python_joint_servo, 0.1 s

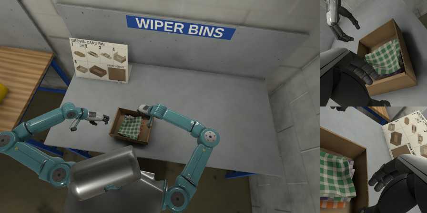R joints 98 27 -92 102 78 -52 19, 494 5 973, 0 0 -100, 51 86 0, 44, tips 15 17 124, 21 76 125, 4 76 125. L joints 109 82 -104 128 105 -52 -26, 386 256 973, 0 0 -100, -41 91 0, 43, tips 15 -18 124, 21 -76 125, 4 -76 125. Torso joints 282. Base. Camera 82 -134 1978, 44 5 -90, 20 -98 5
right.servo_j([1.711, 0.480, -1.603, 1.786, 1.357, -0.915, 0.339])
right.gripper.move(0.044)
right.move_thumb(0.015, 0.017, 0.124)
right.move_index(0.021, 0.076, 0.125)
right.move_middle(0.004, 0.076, 0.125)
left.servo_j([1.911, 1.434, -1.823, 2.228, 1.826, -0.910, -0.458])
left.gripper.move(0.043)
left.move_thumb(0.015, -0.018, 0.124)
left.move_index(0.021, -0.076, 0.125)
left.move_middle(0.004, -0.076, 0.125)
torso.move(0.282)
base.move(0.000, 0.000, 0.000)

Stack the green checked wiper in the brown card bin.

right.servo_j([1.717, 0.518, -1.600, 1.825, 1.337, -0.927, 0.382])
right.gripper.move(0.047)
right.move_thumb(0.015, 0.015, 0.124)
right.move_index(0.021, 0.078, 0.125)
right.move_middle(0.004, 0.079, 0.125)
left.servo_j([1.914, 1.457, -1.817, 2.228, 1.824, -0.919, -0.450])
left.gripper.move(0.048)
left.move_thumb(0.015, -0.015, 0.124)
left.move_index(0.021, -0.079, 0.125)
left.move_middle(0.004, -0.079, 0.125)
